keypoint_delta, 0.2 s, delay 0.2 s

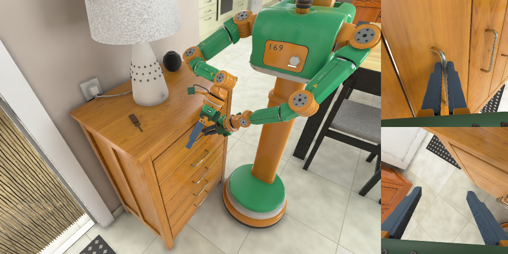R -24 503 504, -51 79 -34, 9 44 89, 78. L 36 651 704, -66 63 40, 51 77 -38, 8. Camera 736, -3 66 75, 100 5 0

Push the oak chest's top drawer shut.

R497501501500500501501500501 L505497497510514494492486508
